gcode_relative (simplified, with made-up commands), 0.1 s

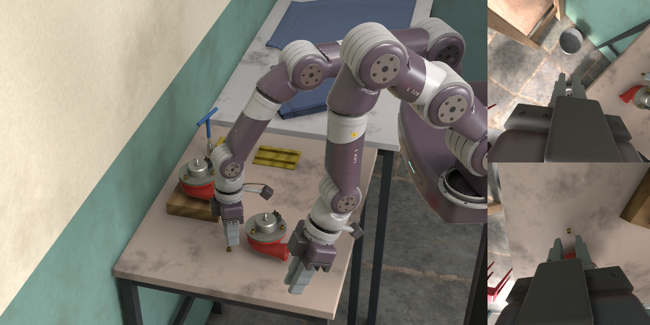R 538 -39 49, 0 0 -100, 15 -99 0, 27. L 413 283 204, 36 9 -93, 25 -97 0, 15. Base. Camera 506 1338 1269, 0 -81 -59, -100 2 -3

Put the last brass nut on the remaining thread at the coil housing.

T1 G91 G1 X0.1 Y0.1 Z-7.0 A0.0 B0.1 C-1.1 S26.7
